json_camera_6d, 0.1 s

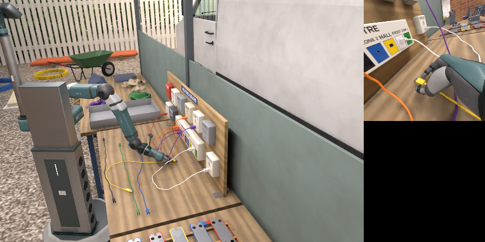R -68 235 1814, 79 34 51, 39 36 -85, 14, tips 15 26 124, 15 67 125, 7 43 74. Base. Camera 964, -4 -91 -40
{"arm": {"position": [-0.068, 0.235, 1.814], "rotation": [0.466, -0.872, -0.150, 0.395, 0.356, -0.847], "gripper": 0.014, "thumb": [0.015, 0.026, 0.124], "index": [0.015, 0.067, 0.125], "middle": [0.007, 0.043, 0.074]}, "base": [0.000, 0.000, 0.000]}

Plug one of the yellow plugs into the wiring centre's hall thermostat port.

{"arm": {"position": [-0.063, 0.245, 1.817], "rotation": [0.466, -0.871, -0.153, 0.394, 0.359, -0.846], "gripper": 0.014, "thumb": [0.015, 0.026, 0.124], "index": [0.015, 0.067, 0.125], "middle": [0.006, 0.044, 0.074]}, "base": [0.000, 0.000, 0.000]}
